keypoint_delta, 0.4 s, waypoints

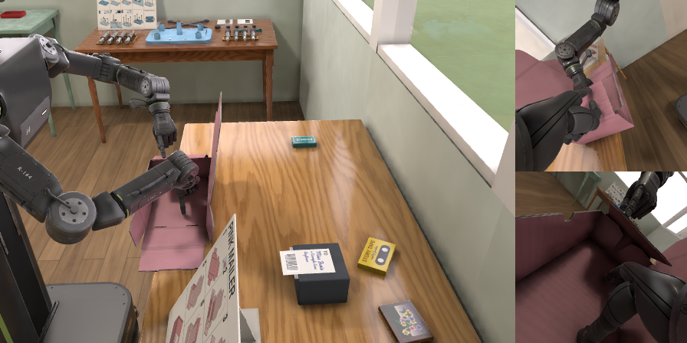R -218 776 1078, 0 100 1, -7 -1 100, 58, tips 13 -9 102, 13 86 104, 5 37 62, -9 34 55, -18 33 50. L -302 699 1242, 0 100 -8, -36 7 93, 0, tips 22 -70 73, 23 -121 81, 5 -34 54, -8 -32 49, -20 -31 46. Base. Camera 1567, 0 53 85, 100 1 0

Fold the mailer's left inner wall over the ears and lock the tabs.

R500509498498499514500499485t495503500i502490502m500500500r500500500l500500500 L529495598515487423511474424t501500500i500500500m500501501r500500500l500500501 B501500500
